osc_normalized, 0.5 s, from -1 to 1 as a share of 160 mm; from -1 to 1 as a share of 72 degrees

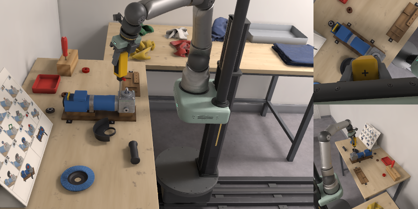R 434 305 279, 23 -26 -94, -76 -66 -1, 42. Camera 418 1464 847, -11 -83 -55, -99 7 8

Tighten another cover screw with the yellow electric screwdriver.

[0.000, 0.000, 0.000, 0.000, 0.000, 0.000, 0.98]
